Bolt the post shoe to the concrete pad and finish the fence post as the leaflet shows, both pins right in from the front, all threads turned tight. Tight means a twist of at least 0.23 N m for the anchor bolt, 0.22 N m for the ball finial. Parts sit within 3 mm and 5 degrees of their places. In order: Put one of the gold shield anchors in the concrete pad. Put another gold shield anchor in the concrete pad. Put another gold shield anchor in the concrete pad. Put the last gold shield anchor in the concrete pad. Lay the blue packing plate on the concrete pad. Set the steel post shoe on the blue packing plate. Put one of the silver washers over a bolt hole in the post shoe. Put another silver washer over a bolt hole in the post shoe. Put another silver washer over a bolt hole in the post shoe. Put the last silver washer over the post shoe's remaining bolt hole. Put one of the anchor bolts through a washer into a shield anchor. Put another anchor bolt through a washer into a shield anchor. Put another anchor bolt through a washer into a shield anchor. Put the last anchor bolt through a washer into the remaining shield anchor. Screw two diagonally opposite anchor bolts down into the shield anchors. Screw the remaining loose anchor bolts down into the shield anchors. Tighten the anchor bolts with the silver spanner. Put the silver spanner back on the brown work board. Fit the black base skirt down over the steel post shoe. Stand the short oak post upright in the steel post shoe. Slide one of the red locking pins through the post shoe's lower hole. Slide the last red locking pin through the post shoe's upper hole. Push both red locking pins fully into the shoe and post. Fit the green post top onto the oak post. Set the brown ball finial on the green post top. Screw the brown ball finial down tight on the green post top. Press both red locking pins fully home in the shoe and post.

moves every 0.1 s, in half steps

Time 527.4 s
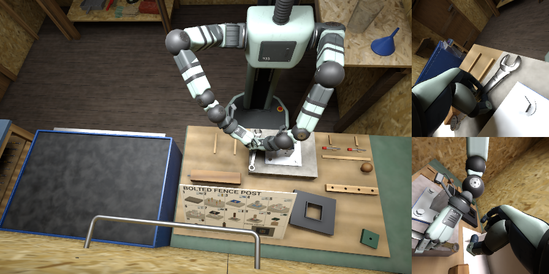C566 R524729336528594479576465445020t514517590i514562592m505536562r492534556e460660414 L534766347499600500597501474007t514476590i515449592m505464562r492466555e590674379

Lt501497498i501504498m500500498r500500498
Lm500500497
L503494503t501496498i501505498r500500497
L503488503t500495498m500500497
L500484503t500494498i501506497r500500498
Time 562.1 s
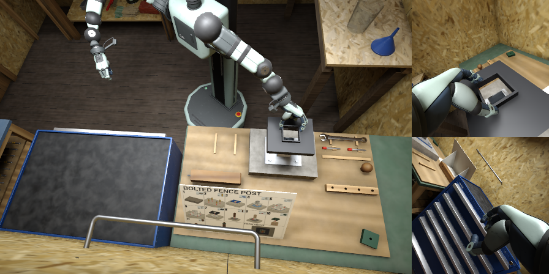C566 R362726431508594466523465409020t514517590i514562592m505536562r492534556e369660530 L564716348494588452401500512062t513498605i519423605m506423605r492464546e490639404

hold
hold
hold
hold
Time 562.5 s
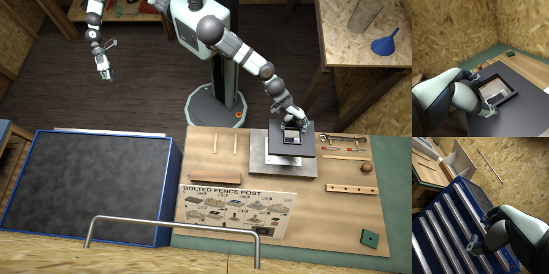C566 R363726430508594466523465409020t514517590i514562592m505536562r492534556e370661530 L565717347494588453401500512062t513498605i519423605m506423605r492464546e490639403

Lt501471497i499517500
hold
hold
hold
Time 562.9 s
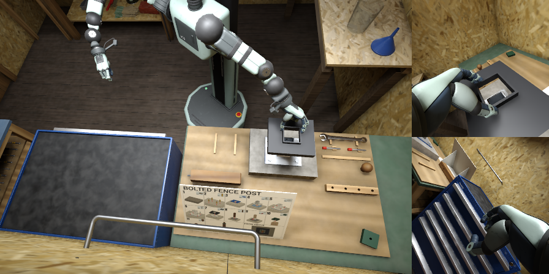C566 R363726430508594466523465409020t514517590i514562592m505536562r492534556e370661530 L565717347494588453401500512062t512498605i519423606m506423605r492464546e490639404

L503518503
L503540503
L504550501
L506550500
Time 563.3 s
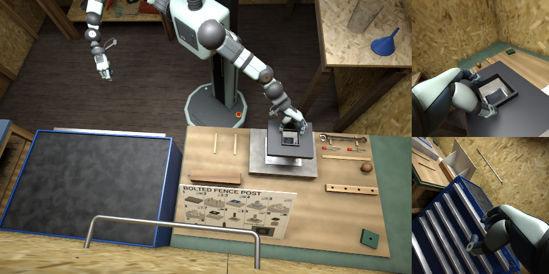C566 R363726430508594466523465409020t514517590i514562592m505536562r492534556e370661530 L565724347494588453401500512062t512498605i519423606m506423605r492464546e492642399

L504542501
L503532503500498500500
L500528503
L500524503
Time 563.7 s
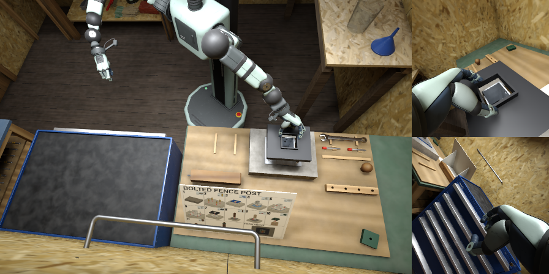C566 R363726430508594466523465409020t514517590i514562592m505536562r492534556e370661530 L566733347495588453401500511062t512498605i519423606m506423605r492464546e494646394

L500514503
hold
hold
hold
hold
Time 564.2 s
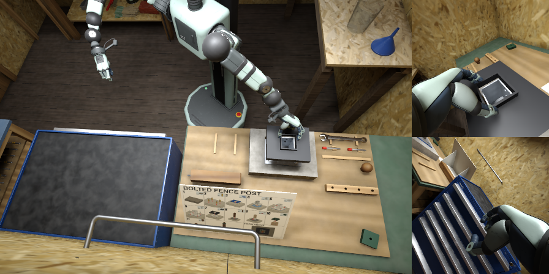C566 R363726430508594466523465409020t514517590i514562592m505536562r492534556e370661530 L566735347495588453401500511062t512498605i519423606m506423605r492464546e495647393

hold
Lt503471497
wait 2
L500498503497500500500
L500498503494500500500
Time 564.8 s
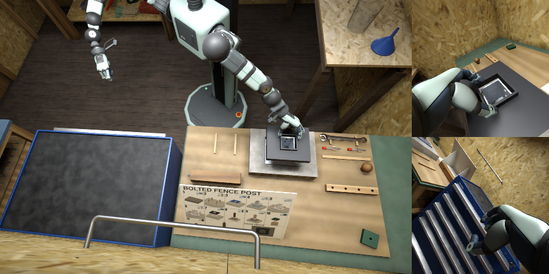C566 R363726430508594466523465409020t514517590i514562592m505536562r492534556e370661530 L566735347495588452401500511062t512498605i519423606m506423605r492464546e495647393

L500500503494500500500
hold
hold
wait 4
L500500503
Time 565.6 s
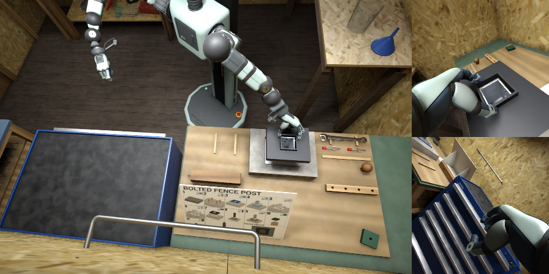C566 R363726430508594466523465409020t514517590i514562592m505536562r492534556e370661530 L566735347494587450401500511062t512498605i519423606m506423605r492464546e495647393

L500506503
L500508503
L500506503
L500504503
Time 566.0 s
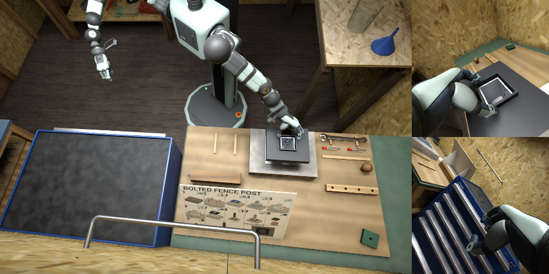C566 R363726430508594466523465409020t514517590i514562592m505536562r492534556e370661530 L566737347494587450401500511062t512498605i519423606m506423605r492464546e496648392

hold
hold
hold
hold
L502510501
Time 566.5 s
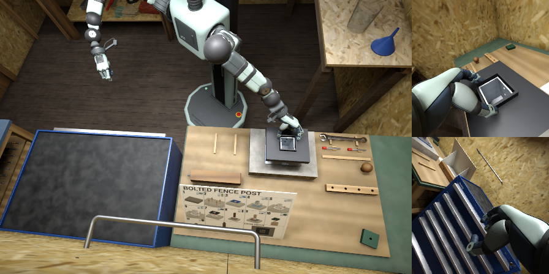C566 R363726430508594466523465409020t514517590i514562592m505536562r492534556e370661530 L566738347494587450401500511062t512498605i519423606m506423605r492464546e496648391

L502524501
L502532501
L500534503
L500534503
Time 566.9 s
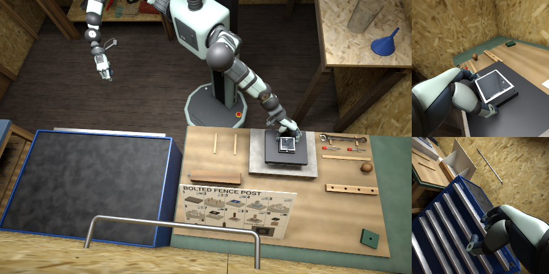C566 R363726430508594466523465409020t514517590i514562592m505536562r492534556e370661530 L566745347494587450401500511062t512498605i519423606m506423605r492464546e497652387

L500532503
L500532503
L500532503
L500526503
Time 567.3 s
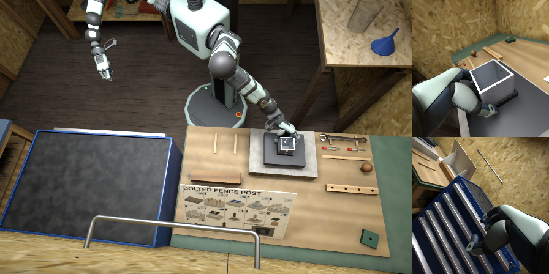C566 R363726430508594466523465409020t514517590i514562592m505536562r492534556e370661530 L565753347494587450401500511062t512498605i519423606m506423605r492464546e499658383

L502520504
L500514503
L500512503t502478499i500513500m499510500
Lt501493500i500504500m500504500
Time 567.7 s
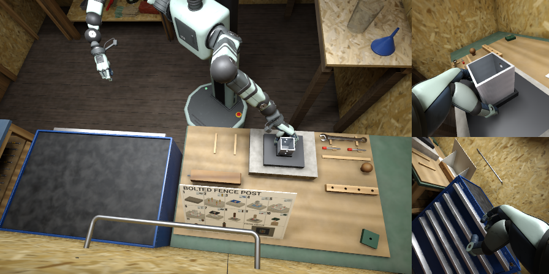C566 R363726430508594466523465409020t514517590i514562592m505536562r492534556e370661531 L566756347494587450401500511062t512498605i519423606m506423605r492464546e500661381

L500500503t500501500i500499500m500499500
hold
Li500499500m500499500
Lt500500501i500499500m500499500
Lt500502500i500497500m500497500
L502500501t500507499i500493500m499491500r500501503
Lt500507499i500495500m499488500r500502505
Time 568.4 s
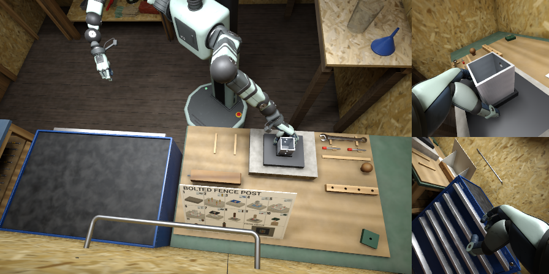C566 R363726430508594466523465409020t514517590i514562592m505536562r492534556e370661530 L566756347495586450401500511073t512503605i520417606m506418605r492465547e500661381

Li500496499m499489500r500501506
Lm499493500r500501505
Lt501501500r500500504
Lm499500500
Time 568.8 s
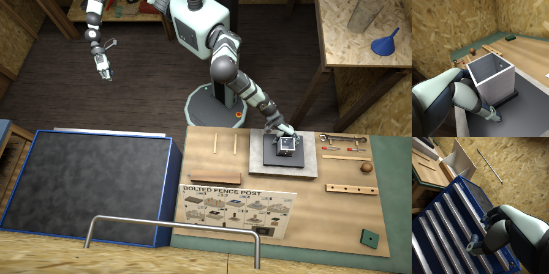C566 R363726430508594466523465409020t514517590i514562592m505536562r492534556e370661530 L566756347495586450401500511081t513509604i520413605m506407605r492466554e500661381

Li500499500m499501500
Lm499502501
Lm499503501
Lm499504501
L500498503m499505501
L501488517
L502478531m499504500
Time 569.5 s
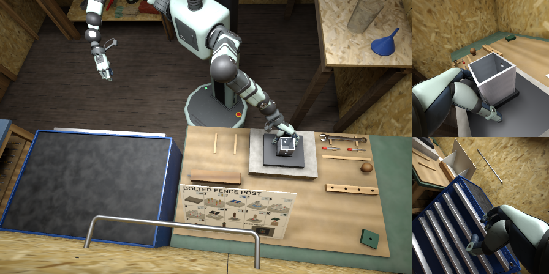C566 R363726430508594466523465409020t514517590i514562592m505536562r492534556e370661530 L566755348495587450401500511081t513509604i520412605m505412606r492466555e500660382

L504470538m500501500
L504468541e496476517
L503472537m501499500
L504478530
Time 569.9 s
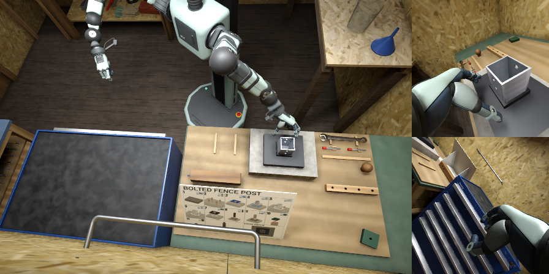C566 R363726430508594466523465409020t514517590i514562592m505536562r492534556e370661531 L566750355495587450401500511081t513509604i520412605m505413606r492466555e500655385

L504486517
hold
hold
hold
hold
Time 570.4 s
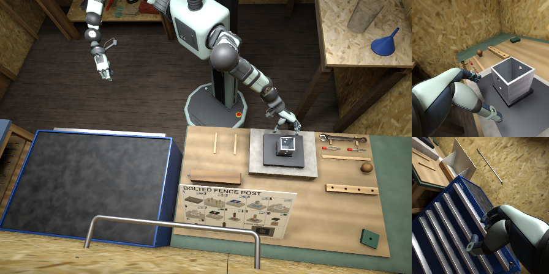C566 R363726430508594466523465409020t514517590i514562592m505536562r492534556e370661530 L567748358494587450401500511081t513509604i520412605m506413606r492466555e501653387

hold
hold
L503500503
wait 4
Lr500501505
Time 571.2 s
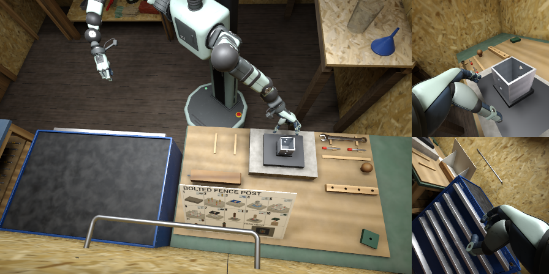C566 R363726430508594466523465409020t514517590i514562592m505536562r492534556e370661530 L567748358494587450401500511081t513509604i520412605m506413606r492466555e501653386

Lt500501500i499499500m499499500r499500521
Lt500502500i498499500m498498500r498478542
Li498499500r498454541
Lr499447522
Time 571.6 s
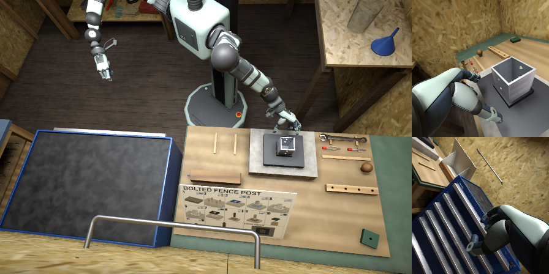C566 R363726430508594466523465409020t514517590i514562592m505536562r492534556e370661530 L567748358494587450401500511081t513510603i518411604m504411606r490436603e501653386

Lr500469505
Lr500485498
Lr500493499
hold
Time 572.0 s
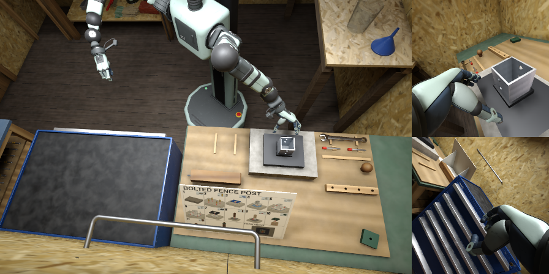C566 R363726430508594466523465409020t514517590i514562592m505536562r492534556e370661530 L567748358494587450401500511081t513510603i517412605m504411606r490411602e501653386

hold
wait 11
L500474503t500496501i500501500r500501500
L497448500503502497500t500491502i500504501m500504500r500504500
L478440492508510494500t500491501i500504500m500507499r500507500
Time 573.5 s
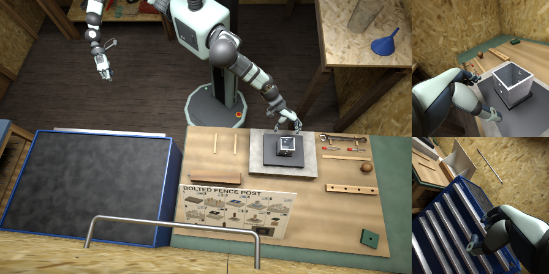C566 R363726430508594466523465409020t514517590i514562592m505536562r492534556e370661530 L567742358495587451401501512080t513507604i517416606m504412606r490412602e499649390

L459446480513520488500m500509500r500504500
L447464473514526483500i500498499m500504500r500504500
L442486469516528482500m500503500r500504500
L442496466516528482500r500504500
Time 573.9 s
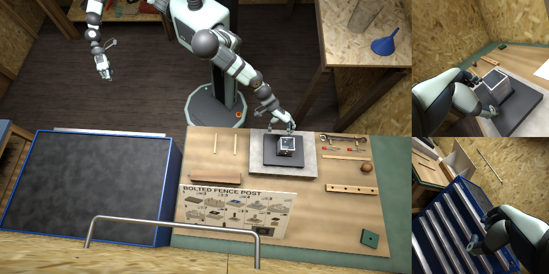C566 R362726430508594466523465409020t514517590i514562592m505536562r492534556e370661530 L556735353498592461405510530068t513501604i517421607m504419605r490418602e484647396

L442498466516528482500t500493501m500502500
L441500470516528482500t499500500i501493498m500501500
L441500470515528479500i501497498
L440498469515528479500t500503500i500498499
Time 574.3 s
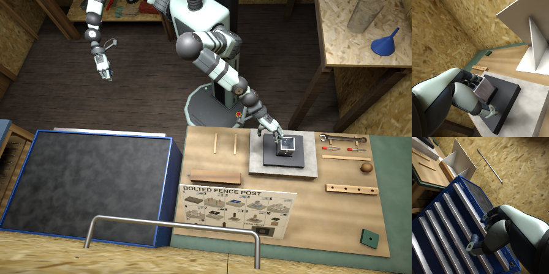C566 R363726430508594466523465409020t514517590i514562592m505536562r492534556e370661531 L542735346505596472416519551067t513499604i518419607m504421605r490420602e471652400

L440498469516528482500i500499499
L441500467516528482500i500497498e452526519
L441500467516528482500i500496498e455528519
L441498467516528482500t500499500i500494498e460524518
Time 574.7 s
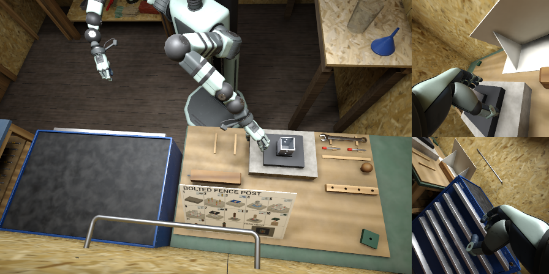C566 R363726430508594466523465409020t514517590i514562592m505536562r492534556e370661531 L529735339515597482432523570067t513501605i517421607m504421605r490420602e460657404

L440498469516528482500t500488501i500498500m500504500
L441502470516528482500t501477500i500505501m500507500
L441504470516528482500t501471497i500512502m500508500
L441508467516528482500t500511499i500499499m500496500
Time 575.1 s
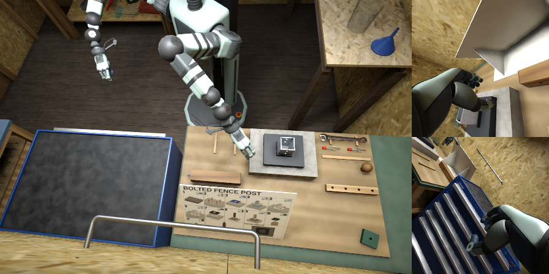C566 R362726430508594466523465409020t514517590i514562592m505536562r492534556e370661531 L517735333524596489450523584048t513485605i517423607m504426605r490420602e454661408

L441514467516528482500i500493497
L441524470516528482500i500492497
L441532470516528482500i501494498
L441544470516528482500i501495498
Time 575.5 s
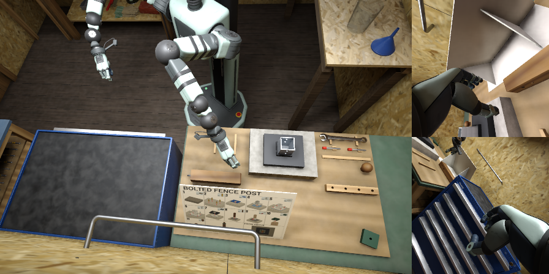C566 R362726430508594466523465409020t514517590i514562592m505536562r492534556e370660531 L502740325538592494475516595065t513500605i517422607m504421605r490420602e449668409

L441552467516530482500i500496498e492536485
L440556469516530482500i500496498e493540483
L443556472516528482500i500496498
L446554474513526482500i500496498
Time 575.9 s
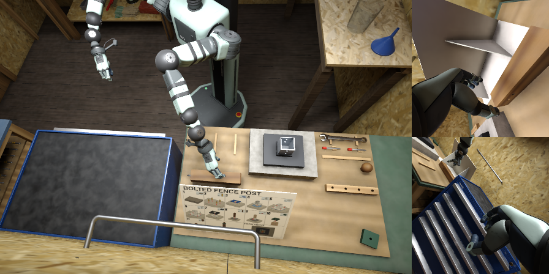C566 R363726430508594466523465409020t514517590i514562592m505536562r492534556e370661531 L489752319550586495499506600067t513500605i517422607m504421605r490420602e447677406

L453550475512522484500i500496498
L469542484508514491500i500497498
L487534494504508495500i500497498
L498518499i500497498
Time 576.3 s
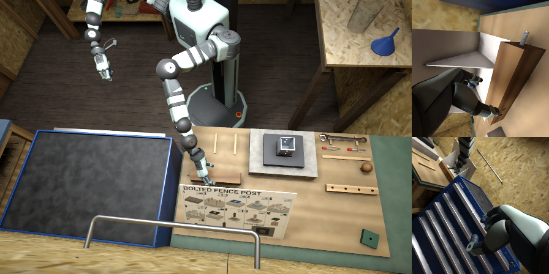C566 R362726430508594466523465409020t514517590i514562592m505536562r492534556e370661531 L481761315557582494511500599066t513500605i517422607m504421605r490420602e446685403

Li501496498
Li501496498
Li500496498
Li500496498
Li500497498
Li500497498
Li500497498
L502502501i500496498
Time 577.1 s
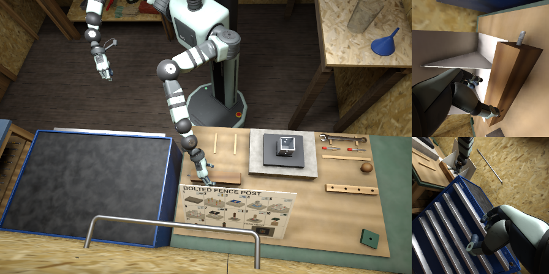C566 R362726430508594466523465409020t514517590i514562592m505536562r492534556e370661531 L481762315557582494511500599066t513500605i517422607m504421605r490420602e446686403

L502516501500500503500i500496498
L503532500i501496498
L503538500i501496498
L503536500i500496498
